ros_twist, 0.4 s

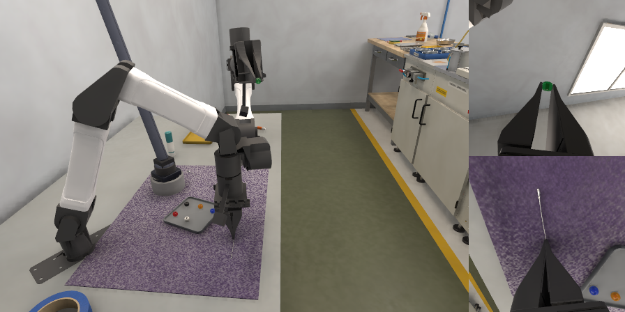R 317 -42 12, 0 0 -100, -73 -68 0, 0. L 259 135 330, 80 -58 19, 58 81 1, 13. Camera 718 -417 487, -64 63 -44, 73 68 -7

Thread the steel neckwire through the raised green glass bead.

right_twist: {linear: {x: 0.001, y: 0.002, z: 0.007}, angular: {x: -0.01, y: 0.01, z: -0.01}}
right_gripper: {position: 0.000}
left_twist: {linear: {x: 0.000, y: 0.000, z: 0.000}, angular: {x: 0.00, y: 0.00, z: 0.00}}
left_gripper: {position: 0.010}
